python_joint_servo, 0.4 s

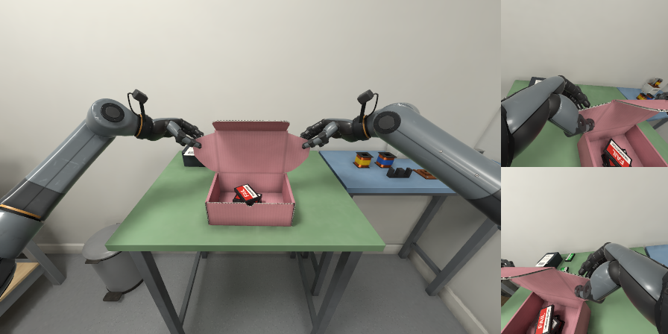R joints 55 70 -29 101 97 -52 59, 664 -161 200, 1 82 -57, 100 -2 0, 22, tips 17 26 124, 25 64 125, 6 66 124, -13 40 66. L joints 53 58 -20 76 -80 62 -147, 668 162 199, 0 -82 -58, -100 0 0, 24, tips 17 -26 124, 25 -66 125, 6 -66 124, -13 -40 66. Torso joints 482. Base. Head 0 30. Camera 141 1 412, 87 1 -50, 1 -100 0
right.servo_j([0.969, 1.221, -0.505, 1.756, 1.693, -0.900, 1.026])
right.gripper.move(0.022)
right.move_thumb(0.017, 0.026, 0.124)
right.move_index(0.025, 0.064, 0.125)
right.move_middle(0.006, 0.066, 0.124)
right.move_ring(-0.013, 0.040, 0.066)
left.servo_j([0.926, 1.018, -0.349, 1.321, -1.402, 1.086, -2.558])
left.gripper.move(0.024)
left.move_thumb(0.017, -0.026, 0.124)
left.move_index(0.025, -0.066, 0.125)
left.move_middle(0.006, -0.066, 0.124)
left.move_ring(-0.013, -0.040, 0.066)
torso.move(0.482)
base.move(0.000, 0.000, 0.000)
head.move(0.007, 0.520)

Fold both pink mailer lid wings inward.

right.servo_j([0.966, 1.222, -0.507, 1.763, 1.685, -0.894, 1.036])
right.gripper.move(0.006)
right.move_thumb(0.017, 0.034, 0.124)
right.move_index(0.024, 0.053, 0.124)
right.move_middle(0.006, 0.058, 0.124)
right.move_ring(-0.013, 0.041, 0.066)
left.servo_j([0.926, 1.016, -0.350, 1.322, -1.404, 1.082, -2.557])
left.gripper.move(0.010)
left.move_thumb(0.017, -0.032, 0.124)
left.move_index(0.025, -0.057, 0.125)
left.move_middle(0.006, -0.058, 0.124)
base.move(0.000, 0.000, 0.001)
